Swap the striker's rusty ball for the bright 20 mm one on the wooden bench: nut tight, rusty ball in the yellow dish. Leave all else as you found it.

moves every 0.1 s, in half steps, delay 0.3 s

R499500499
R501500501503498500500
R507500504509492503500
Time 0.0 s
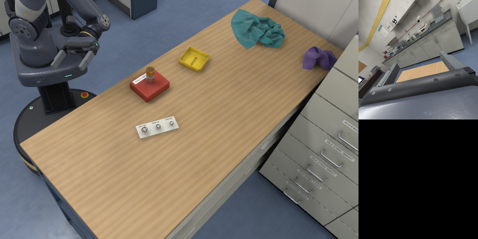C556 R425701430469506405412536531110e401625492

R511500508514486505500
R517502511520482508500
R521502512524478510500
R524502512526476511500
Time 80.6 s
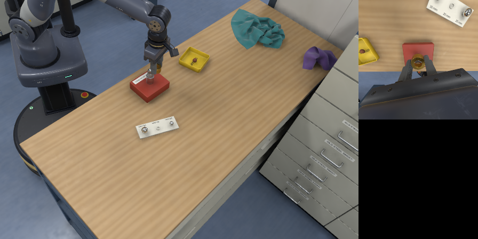C556 R498726461500600499453500412032e424637482

R494512503
hold
hold
hold
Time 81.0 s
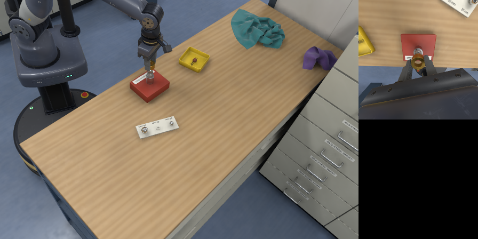C556 R493729466500600500455500411032e419634485

R499510499
R500524500
R499528501
R497524500
R497518500
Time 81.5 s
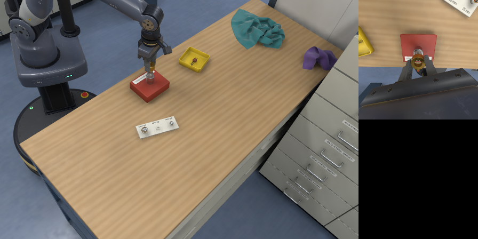C556 R493731465500600500455500411032e420634484

R497510500
hold
R497502500
hold
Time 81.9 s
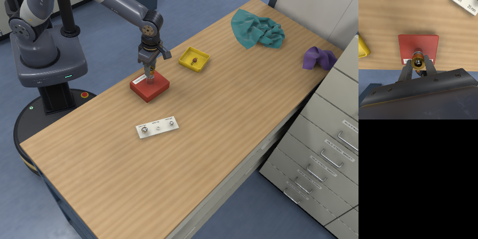C556 R493736465499600500455500411032e422636484

hold
R497502500501546499500
R497502500501592499500
R497502500503610500500
R497502500503612500500
R497502500503610500500
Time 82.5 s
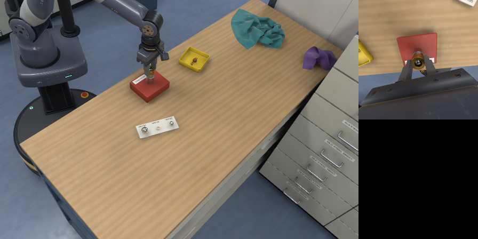C556 R493736465500600500436500423032e422636484

R497500500503610500500
R497500500503610500500
R496500499504610499500
R496500499504612499500
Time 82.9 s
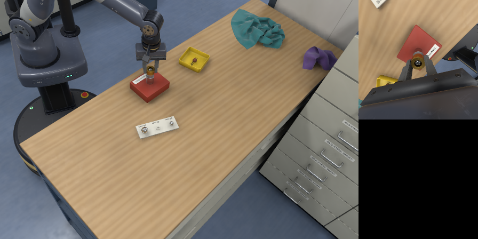C556 R493736466499600499400499496032e422636484

R496500499503612500500
R496500499501610501500
R496500499501610501500
R496500499503612500500
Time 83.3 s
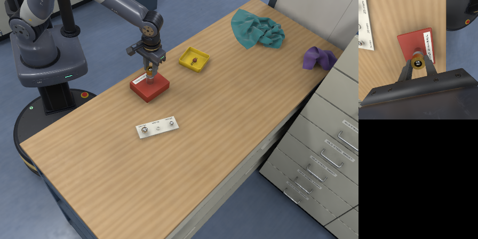C556 R493736466500600500430500572032e422636484

R494500500503612500500
R494500500504612501500
R494498500504610501500
R494498500504612501500
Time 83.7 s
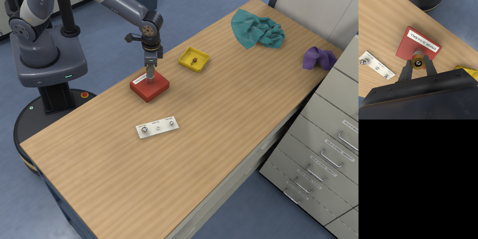C556 R493736465501600499507501600032e422636484

R496498501504610499500
R496498501504610499500
R496498501504610499500
R496498501504610499500
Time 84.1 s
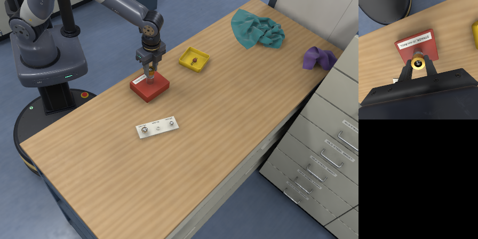C556 R493736465500600499579501562032e422636484

R497498500504612499500
R497498500501610499500
R497498500501612499500
R497498500501610499500
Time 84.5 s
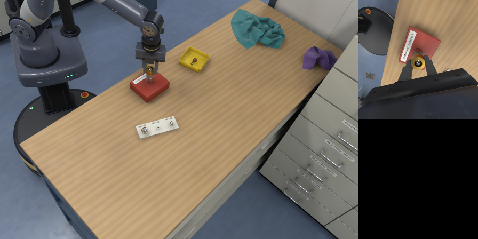C556 R493736465499600499599501483032e422636484

R497496500501608499500
R499496499501610499500
R499496499503602500500
R499496499501562499500
